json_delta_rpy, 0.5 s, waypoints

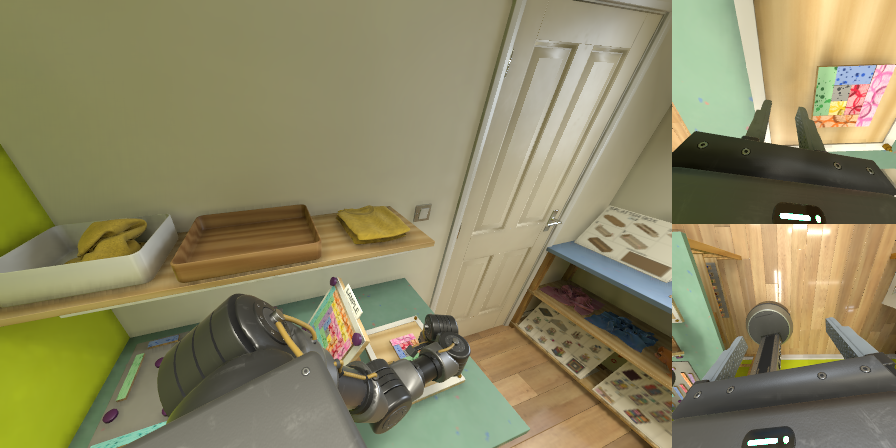R 458 -280 454, 0 0 -100, 0 -100 0, 110. L 574 312 68, 0 0 -100, 44 90 0, 35. Base. Head 61 28. Camera 95 79 850, 43 77 -47, 87 -49 0

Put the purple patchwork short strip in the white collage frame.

{"right": {"position": {"x": -0.5, "y": 0.2, "z": 0.2}, "rotation": {"roll": 0.0, "pitch": -0.1, "yaw": 0.0}}, "left": {"position": {"x": -99.6, "y": -69.7, "z": -0.8}, "rotation": {"roll": 0.0, "pitch": -0.2, "yaw": -16.4}}, "base": {"forward": 0.1, "left": 0.0, "turn_left": 0.0}, "head": {"pan": -0.1, "tilt": 0.1}}
